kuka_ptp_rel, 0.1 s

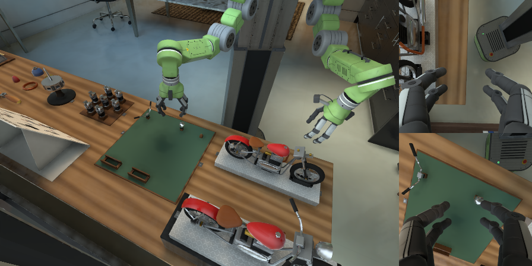R joints 38 -32 79 57 129 131 2, 361 -435 121, -3 -5 -100, -1 100 -5, 56, tips 18 -36 146, 18 36 147, -18 36 147, -18 -36 147. L joints -4 -18 75 46 67 -138 36, 471 112 133, -10 -23 -97, -91 42 0, 71, tips 19 44 146, 18 -43 147, -18 -43 147, -18 44 147. Torso joints 783. Base. Camera 989 -327 689, -66 1 -75, -1 100 2

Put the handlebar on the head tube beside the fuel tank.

R: PTP_REL {A1 4.47, A2 1.97, A3 -1.99, A4 -0.53, A5 1.56, A6 -1.09, A7 1.04}
R: GRIP(55.2)
L: GRIP(70.2)
